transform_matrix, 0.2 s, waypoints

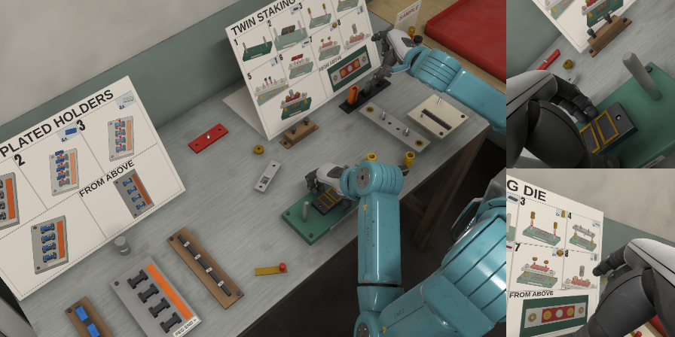R 568 -194 172, 54 5 -84, 65 -66 38, 70, tips 15 -11 123, 15 103 124, 6 44 75. L 412 92 39, 1 -1 -100, -100 -5 -1, 55, tips 15 -12 124, 21 -80 125, 4 -84 125. Base. Camera 29 614 1006, 46 -37 -81, -64 -77 -2
right matrix: 0.531 0.654 0.538 0.568 0.753 -0.656 0.053 -0.194 0.388 0.377 -0.841 0.172; gripper: 0.070; thumb: 0.015 -0.011 0.123; index: 0.015 0.103 0.124; middle: 0.006 0.044 0.075
left matrix: 0.048 -0.999 0.008 0.412 -0.999 -0.048 -0.009 0.092 0.010 -0.008 -1.000 0.039; gripper: 0.055; thumb: 0.015 -0.012 0.124; index: 0.021 -0.080 0.125; middle: 0.004 -0.084 0.125
base: 0.000 0.000 0.000

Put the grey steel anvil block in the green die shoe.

right matrix: 0.534 0.656 0.534 0.546 0.742 -0.666 0.076 -0.177 0.405 0.356 -0.842 0.162; gripper: 0.051; thumb: 0.015 0.001 0.124; index: 0.015 0.087 0.125
left matrix: 0.065 -0.997 0.028 0.416 -0.998 -0.065 -0.008 0.099 0.010 -0.027 -1.000 0.069; gripper: 0.025; thumb: 0.016 -0.037 0.120; index: 0.020 -0.064 0.122; middle: 0.005 -0.075 0.123
